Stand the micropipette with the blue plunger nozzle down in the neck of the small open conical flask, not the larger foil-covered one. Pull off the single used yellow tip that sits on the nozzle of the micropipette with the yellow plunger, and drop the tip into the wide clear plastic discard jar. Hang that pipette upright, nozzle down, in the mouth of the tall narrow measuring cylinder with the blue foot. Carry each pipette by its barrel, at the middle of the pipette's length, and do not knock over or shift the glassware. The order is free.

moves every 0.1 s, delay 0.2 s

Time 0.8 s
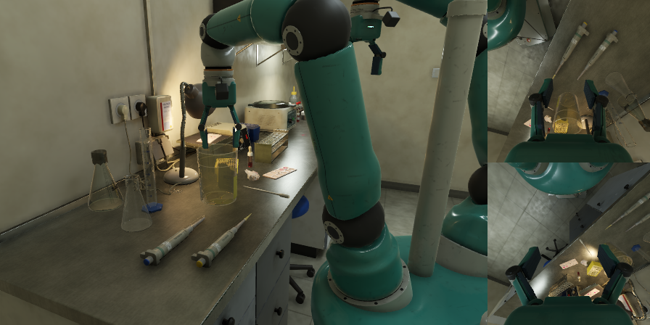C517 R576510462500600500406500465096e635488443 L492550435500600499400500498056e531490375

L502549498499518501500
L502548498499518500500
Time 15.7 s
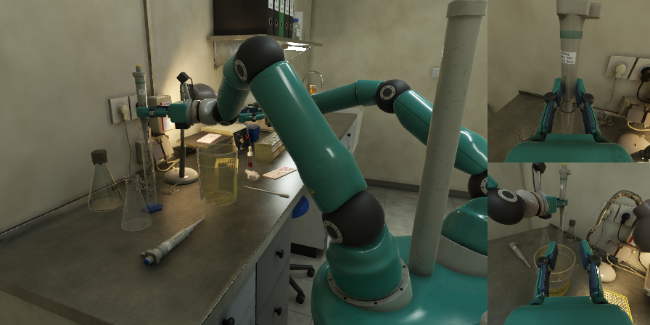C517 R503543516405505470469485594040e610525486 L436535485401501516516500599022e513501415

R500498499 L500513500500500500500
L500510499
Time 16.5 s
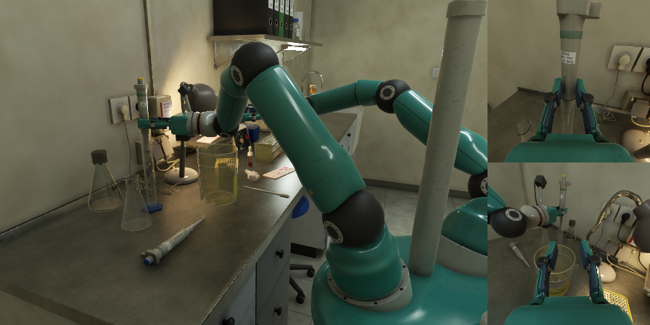C517 R503543516405505470469485594040e610525486 L436543485401500516516501599022e511503418

hold
hold
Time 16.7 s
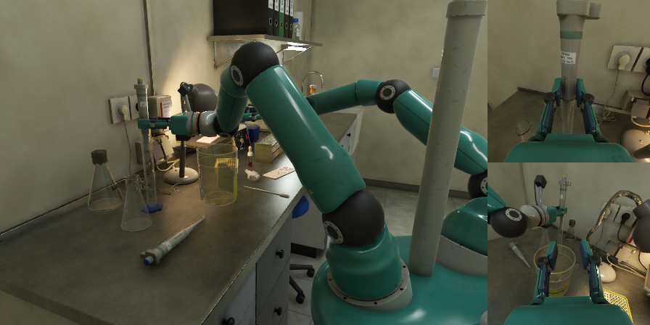C517 R503543516405505470469485594040e610525486 L436543485401500516516501599031e511503418

hold
hold
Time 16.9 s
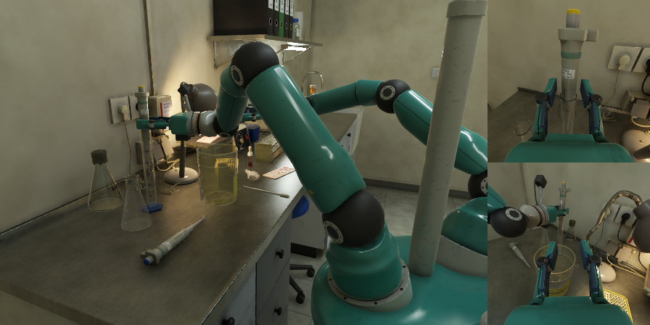C517 R503543516405505470469485594040e610525486 L436543485401500516516501599048e511503418

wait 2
L509498498500500500508
L520496496
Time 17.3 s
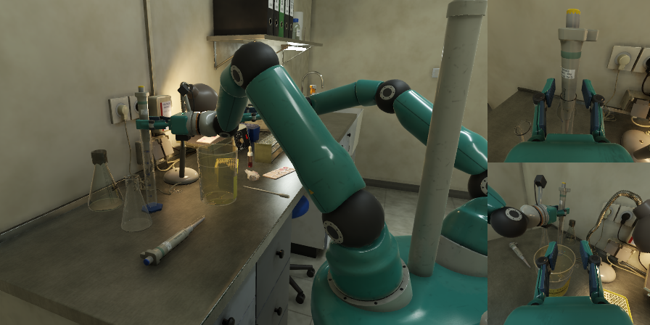C517 R503543516405505470469485594040e610525486 L436543485401500516516501599048e511503418

L534493493501499499500
L543493490502498497500
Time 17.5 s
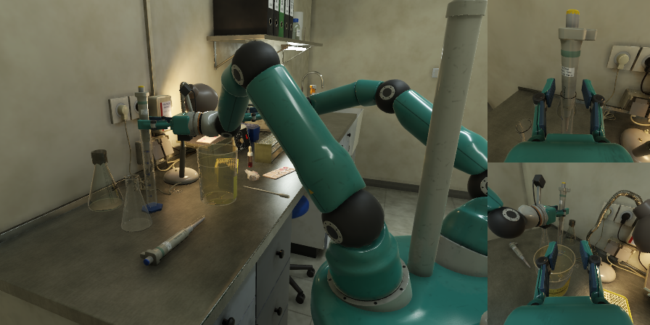C517 R503543516405505470469485594040e610525486 L440542484401500516516501599048e512502417

L534501486504495493500
L519509483506491489500
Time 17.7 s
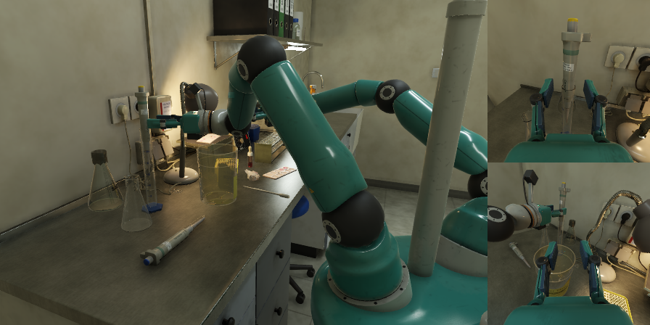C517 R503543516405505470469485594040e610525486 L451541482401503514514498599056e516499415

L508514482507490486500
L504515483508490486500
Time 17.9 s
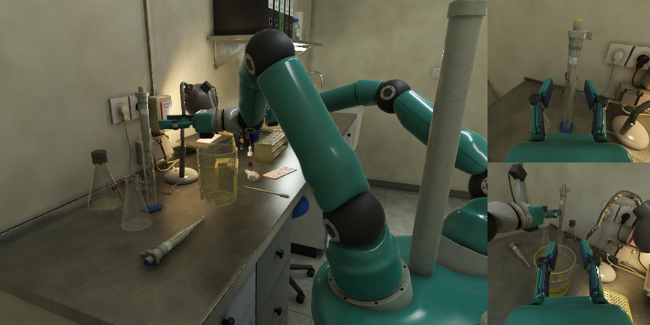C517 R503543516405505470469485594040e610525486 L454544478401512508507492599056e518497414

L503514483508489486500
L503514483508489486500
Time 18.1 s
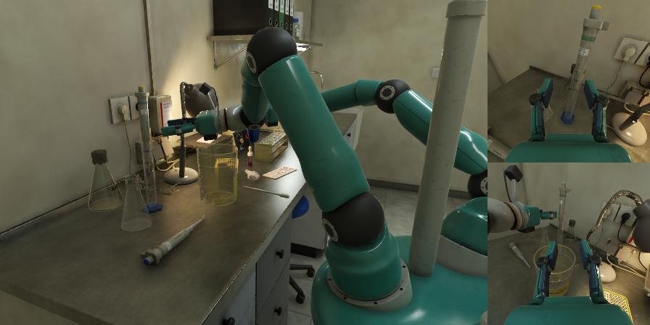C517 R503543516405505470469485594040e610525486 L455548474402522501498486599056e519497413

L503514483507490486500
L503515483507490486500
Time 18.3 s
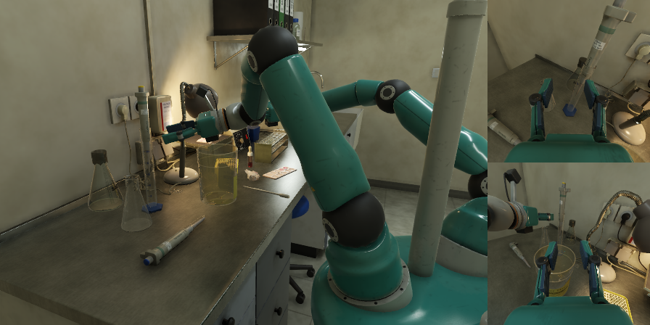C517 R503543516405505470469485594040e610525486 L455550472405530496491482598056e519496412

L504515483508490485500
L504514484508490485500
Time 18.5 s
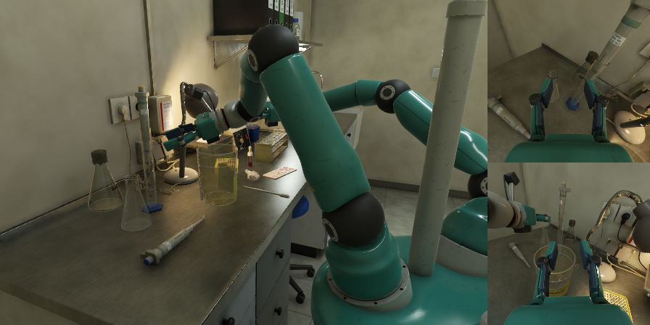C517 R503543516405505470469485594040e610525486 L456554468409540491482479596056e519496411

L504514484507490486500
L504515484507490486500
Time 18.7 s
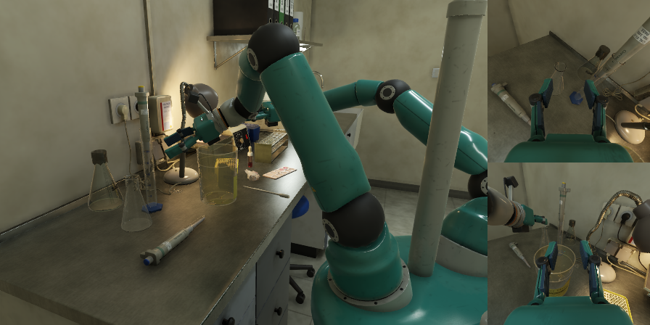C517 R503543516405505470469485594040e610525486 L457557465415551487472475593056e519495409

L504514483508490486500
L504514483508490486500
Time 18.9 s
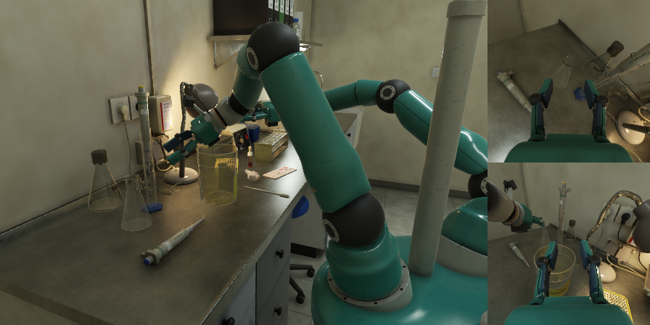C517 R503543516405505470469485594040e610525486 L458562460423562484460474588056e518495407

L504514483507490486500
L504514484507490486500
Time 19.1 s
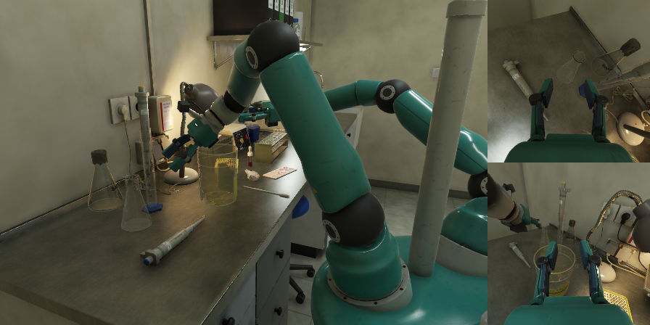C517 R503543516405505470469485594040e610525486 L458564458430569483453473584056e518495405

L504514485508490486500
L504514484507490486500
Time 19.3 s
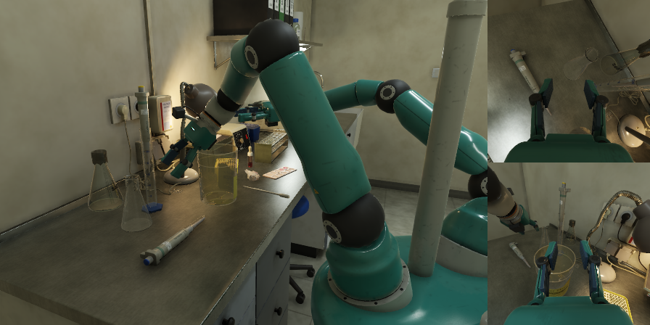C517 R503543516405505470469485594040e610525486 L459567454439577481444474579056e517495403

L505514484507490486500
L505514484508490486500
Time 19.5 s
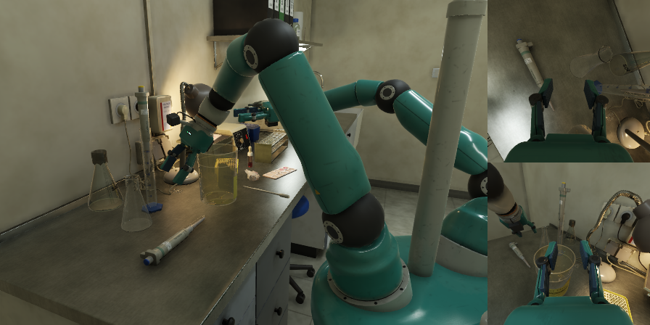C517 R503543516405505470469485594040e610525486 L460571451448584482436476573056e517495401

L504514484508490486500
L504514484507490486500
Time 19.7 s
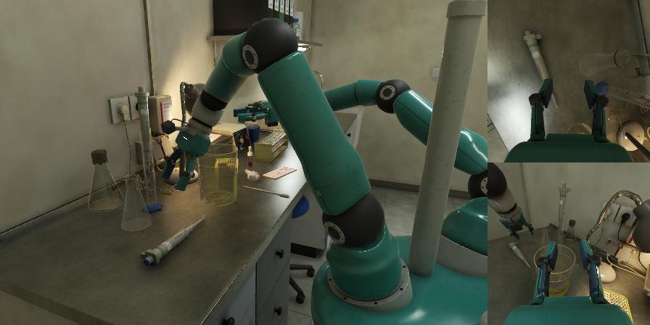C517 R503543516405505470469485594040e610525486 L461574448459590483428479566056e516495398

L504513485507490486500
L505513485508490486500
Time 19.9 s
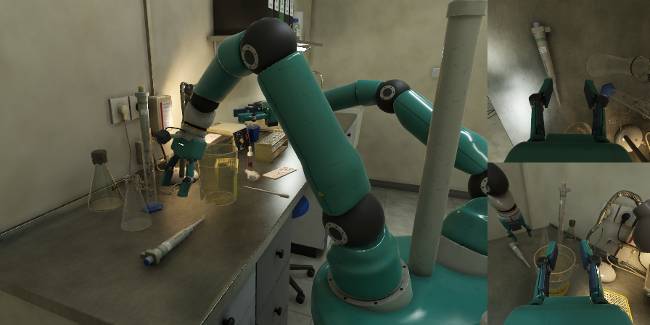C517 R503543516405505470469485594040e610525486 L462578444470594486421484559056e515495397

L505513484507490486500
L505513485507491487500
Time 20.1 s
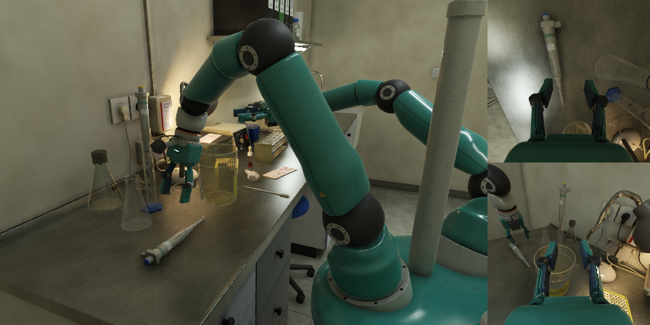C517 R503543516405505470469485594040e610525486 L463581441484598491414491551056e514495395

L503510489506493490500
L502505493504495493500
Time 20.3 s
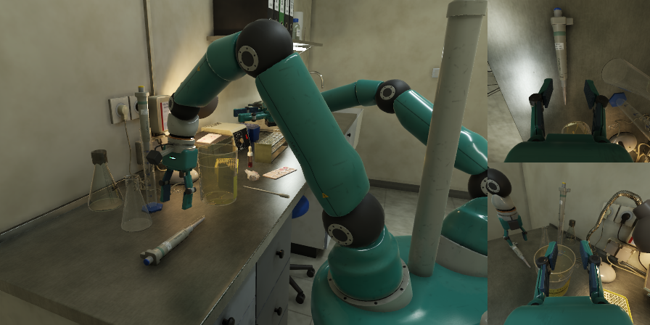C517 R503543516405505470469485594040e610525486 L464584438492599494411495546056e513496394

L501501497
L501500499500499499500
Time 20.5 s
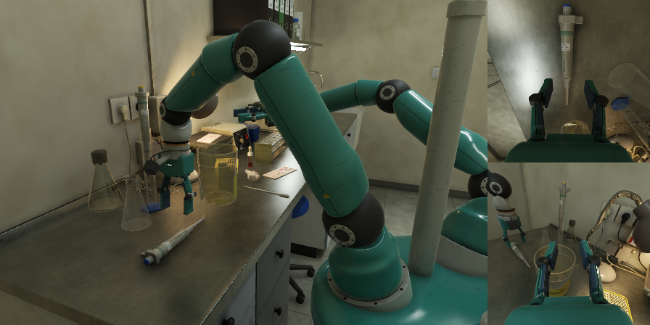C517 R503543516405505470469485594040e610525486 L464585437498600497409499542056e512496393

hold
hold
